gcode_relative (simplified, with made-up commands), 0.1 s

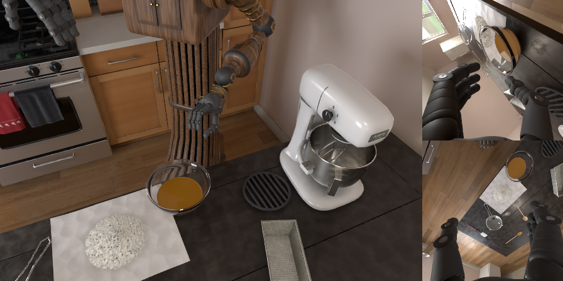R 666 21 673, 0 0 -100, 0 100 0, 126, tips 0 -75 145, 23 74 147, 0 74 147, -23 74 147. L 368 260 203, 88 -7 -47, -37 51 -77, 45, tips 0 32 145, 23 -31 146, 0 -31 146, -23 -31 146. Camera 1125 613 961, -66 -27 -70, -38 93 0

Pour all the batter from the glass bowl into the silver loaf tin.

T2 G91 G1 X5.1 Y-0.5 Z-4.3 A-2.5 B1.4 C2.8 S45.2
